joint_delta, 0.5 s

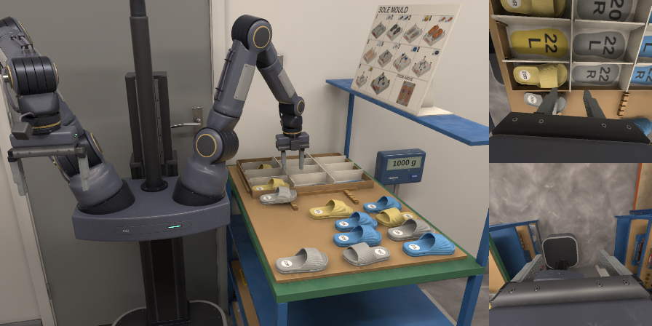R joints -11 12 9 94 -21 82 25, 412 -170 306, 0 0 -100, 0 -100 0, 110. L joints 51 -1 -67 123 16 37 49, -59 488 115, 0 6 -100, 5 100 6, 50. Torso joints 527. Base. Camera 1205 80 642, -92 17 -36, 18 98 0

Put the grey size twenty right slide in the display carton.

R500500500500500500500500 L593350746668253379778500 B500500500
